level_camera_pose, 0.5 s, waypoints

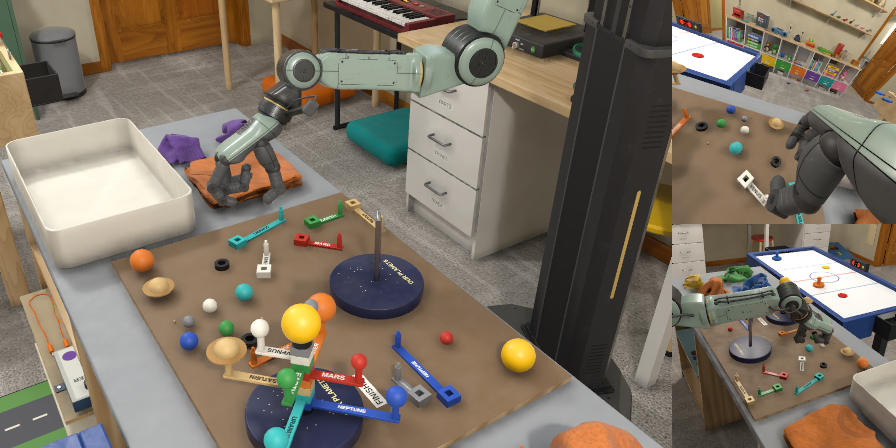R -160 647 1103, 8 96 -26, -95 -1 -32, 30, tips 21 20 134, 22 87 130, 8 52 90, -14 48 80. Base. Camera 1543, 0 53 85, 100 0 0
R460662526508596474405499468030t500500500i500500500m500500500r500500500 B500500500

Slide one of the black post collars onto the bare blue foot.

R447677527507592462403498477025t501505495r500501500
